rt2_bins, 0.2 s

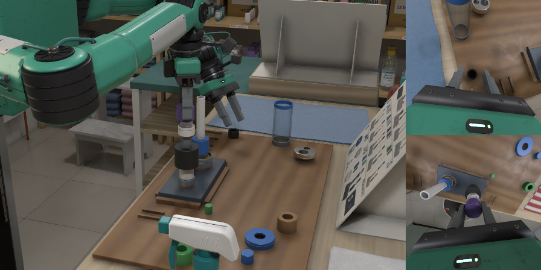R 510 -58 214, 0 0 -100, 43 -90 0, 37. L 532 294 66, 52 -24 -82, -41 -91 0, 46. Base. Camera 860 -1105 619, -26 88 -39, 96 29 1

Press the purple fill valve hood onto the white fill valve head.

0 128 129 125 128 128 128 252 128 128 128 128 128 128 149 128 128 128
